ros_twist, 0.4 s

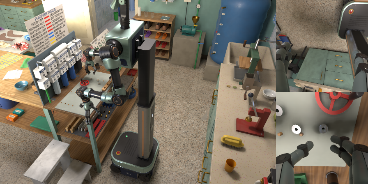R 552 -243 83, 0 1 -100, 100 6 0, 35, tips 0 -27 146, 12 26 147, -12 25 147. L 224 313 76, -36 17 -92, -5 -99 -16, 126, tips 0 75 145, 12 -74 147, -12 -74 147. Base. Camera -515 1336 1293, 26 -74 -62, -94 -33 -1

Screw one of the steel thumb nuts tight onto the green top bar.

right_twist: {linear: {x: 0.007, y: 0.041, z: -0.027}, angular: {x: -0.01, y: 0.00, z: 0.00}}
right_gripper: {position: 0.036}
right_thumb: {thumb_x: 0.000, thumb_y: 0.000, thumb_z: 0.000}
right_index: {index_x: 0.000, index_y: 0.000, index_z: 0.000}
right_middle: {middle_x: 0.000, middle_y: 0.000, middle_z: 0.000}
left_twist: {linear: {x: 0.000, y: 0.001, z: 0.000}, angular: {x: 0.00, y: 0.00, z: 0.00}}
left_gripper: {position: 0.126}
left_thumb: {thumb_x: 0.000, thumb_y: 0.000, thumb_z: 0.000}
left_index: {index_x: 0.000, index_y: 0.000, index_z: 0.000}
left_middle: {middle_x: 0.000, middle_y: 0.000, middle_z: 0.000}
cmd_vel: {linear: {x: 0.000, y: 0.000}, angular: {z: 0.000}}
